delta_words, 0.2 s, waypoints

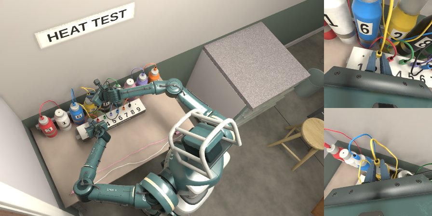R -210 1299 695, -67 67 32, 43 0 90, 13. L -200 1447 593, -41 66 62, 85 2 53, 13. Base. Camera 1545, 13 89 44, 99 -15 0

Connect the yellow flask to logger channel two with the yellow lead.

R tipaway 0 close 13 L up 1 tipaway 0 close 13 B500500500
